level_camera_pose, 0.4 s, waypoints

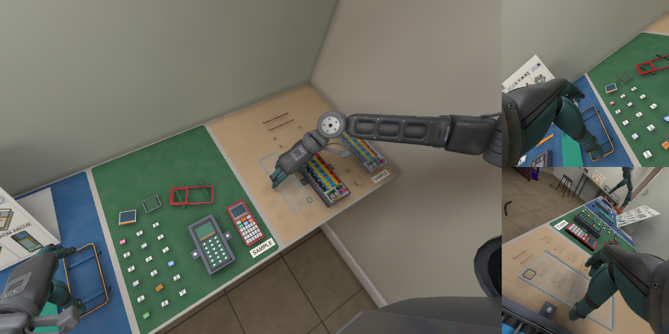R 161 640 327, -3 100 2, -86 -2 -51, 81, tips 15 -6 124, 21 101 125, 5 80 122, -10 40 66. L -319 519 24, -1 100 0, 51 0 -86, 96, tips 15 12 123, 21 -106 124, 4 -106 125, -13 -107 122. Base. Camera 1499, 6 87 49, 100 -7 0
R540660332497600502414498449081t500500500i500500500m500500500r500500500 L420630256499600500551500414096t500500500i500500500m500500500r500500500 B500500500

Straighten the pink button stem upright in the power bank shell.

R540660332497600502414498449071t500494499i494505499m501464453
